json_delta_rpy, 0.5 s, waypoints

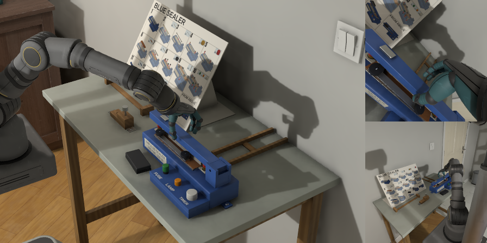R 450 -381 118, 3 -1 -100, 100 3 2, 46, tips 12 9 105, 18 68 105, 3 69 105. Base. Camera -274 -1526 1018, 45 71 -54, 85 -53 0

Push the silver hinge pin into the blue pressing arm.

{"arm": {"position": {"x": 0.0, "y": 0.1, "z": -0.1}, "grip": 0.72, "thumb": {"thumb_x": 0.5, "thumb_y": -19.1, "thumb_z": -1.1}, "index": {"index_x": -4.9, "index_y": 19.8, "index_z": -0.9}, "middle": {"middle_x": 1.2, "middle_y": -31.6, "middle_z": -37.4}}, "base": {"forward": -0.1, "left": -0.1, "turn_left": 0.0}}
